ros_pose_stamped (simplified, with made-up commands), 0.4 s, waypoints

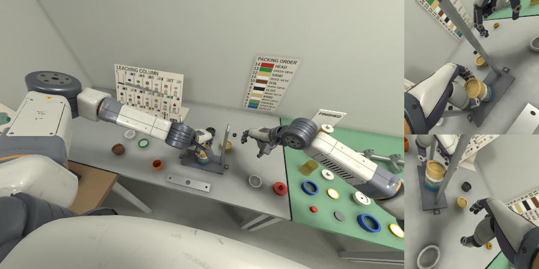R 509 -98 133, 0 0 -100, 69 72 0, 72, tips 15 3 124, 24 90 125, 7 91 125, -10 40 66, -21 39 60. L 459 101 114, 0 0 -100, -92 39 0, 48, tips 15 -15 124, 24 -78 125, 6 -78 125, -10 -43 56, -22 -42 51. Base. Head 15 51. Camera 122 19 649, 61 16 -78, 26 -97 0
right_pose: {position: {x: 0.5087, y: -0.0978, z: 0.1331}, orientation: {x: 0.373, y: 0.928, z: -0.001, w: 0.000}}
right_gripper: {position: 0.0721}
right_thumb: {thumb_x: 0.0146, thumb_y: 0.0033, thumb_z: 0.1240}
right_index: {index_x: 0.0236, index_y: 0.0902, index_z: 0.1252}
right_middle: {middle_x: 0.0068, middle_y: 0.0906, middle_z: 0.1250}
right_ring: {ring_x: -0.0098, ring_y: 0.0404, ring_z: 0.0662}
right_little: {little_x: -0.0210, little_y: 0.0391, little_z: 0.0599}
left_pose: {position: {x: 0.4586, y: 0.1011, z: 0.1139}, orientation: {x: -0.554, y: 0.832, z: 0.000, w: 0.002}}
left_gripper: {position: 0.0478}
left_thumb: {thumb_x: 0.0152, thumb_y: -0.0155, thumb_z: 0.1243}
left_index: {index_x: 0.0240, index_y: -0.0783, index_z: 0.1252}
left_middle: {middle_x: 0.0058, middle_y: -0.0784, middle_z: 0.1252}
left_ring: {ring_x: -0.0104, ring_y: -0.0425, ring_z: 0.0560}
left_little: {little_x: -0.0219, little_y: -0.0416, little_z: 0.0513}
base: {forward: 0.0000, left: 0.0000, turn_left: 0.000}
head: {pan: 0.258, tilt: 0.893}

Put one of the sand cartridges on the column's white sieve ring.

right_pose: {position: {x: 0.5094, y: -0.0977, z: 0.1322}, orientation: {x: 0.373, y: 0.928, z: -0.002, w: 0.000}}
right_thumb: {thumb_x: 0.0146, thumb_y: 0.0032, thumb_z: 0.1240}
right_index: {index_x: 0.0238, index_y: 0.0905, index_z: 0.1254}
right_middle: {middle_x: 0.0068, middle_y: 0.0908, middle_z: 0.1252}
right_ring: {ring_x: -0.0098, ring_y: 0.0404, ring_z: 0.0657}
right_little: {little_x: -0.0211, little_y: 0.0392, little_z: 0.0595}
left_pose: {position: {x: 0.4583, y: 0.1017, z: 0.1088}, orientation: {x: -0.554, y: 0.832, z: 0.002, w: 0.000}}
left_gripper: {position: 0.0332}
left_thumb: {thumb_x: 0.0169, thumb_y: -0.0434, thumb_z: 0.1183}
left_index: {index_x: 0.0220, index_y: -0.0642, index_z: 0.1232}
left_middle: {middle_x: 0.0058, middle_y: -0.0643, middle_z: 0.1222}
left_ring: {ring_x: -0.0106, ring_y: -0.0428, ring_z: 0.0557}
left_little: {little_x: -0.0215, little_y: -0.0416, little_z: 0.0512}
base: {forward: 0.0000, left: -0.0002, turn_left: 0.000}
